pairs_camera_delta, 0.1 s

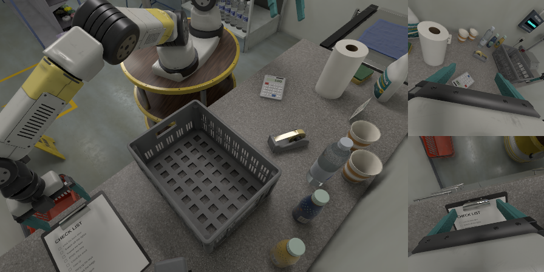R -392 213 640, 8 60 80, 73 -58 36, 110. L 291 -420 778, 11 99 -1, -92 10 -38, 110. Camera 677, -4 -57 -82

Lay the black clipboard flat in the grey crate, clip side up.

R: position x=+1 y=+3 z=+3 | L: position x=+0 y=+0 z=+0
